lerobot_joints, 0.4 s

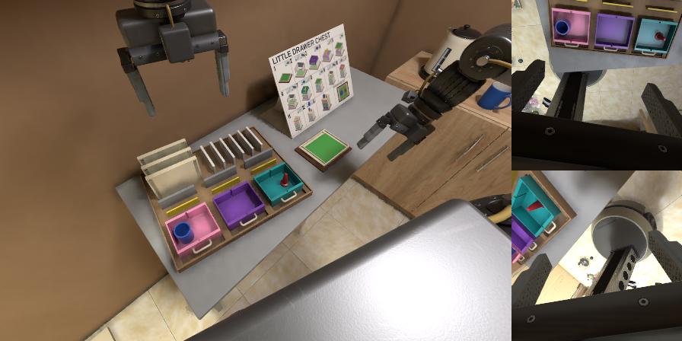R joints 44 92 -46 106 -74 25 129, 362 -512 179, 10 45 -89, -34 -82 -46, 110. L joints 146 -13 -122 85 -44 58 -163, 452 -68 421, 0 0 -100, 0 -100 0, 110. Torso joints 824. Base. Camera 117 -33 642, 55 -26 -79, -42 -91 0
{"right_j1.pos": 44.0, "right_j2.pos": 91.9, "right_j3.pos": -45.8, "right_j4.pos": 106.4, "right_j5.pos": -74.4, "right_j6.pos": 25.2, "right_j7.pos": 129.4, "right_grip.pos": 100, "left_j1.pos": 146.4, "left_j2.pos": -12.7, "left_j3.pos": -122.1, "left_j4.pos": 85.2, "left_j5.pos": -44.3, "left_j6.pos": 57.9, "left_j7.pos": -163.5, "left_grip.pos": 100, "t1.pos": 824.1, "forward.pos": 0.0, "left.pos": 0.0, "turn_left.pos": 0.0}

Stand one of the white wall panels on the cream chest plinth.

{"right_j1.pos": 66.3, "right_j2.pos": 77.0, "right_j3.pos": -70.7, "right_j4.pos": 103.9, "right_j5.pos": -74.7, "right_j6.pos": 19.3, "right_j7.pos": 130.1, "right_grip.pos": 100, "left_j1.pos": 146.3, "left_j2.pos": -12.7, "left_j3.pos": -122.0, "left_j4.pos": 85.2, "left_j5.pos": -44.6, "left_j6.pos": 57.8, "left_j7.pos": -163.7, "left_grip.pos": 100, "t1.pos": 824.2, "forward.pos": 0.0, "left.pos": 0.0, "turn_left.pos": 0.0}
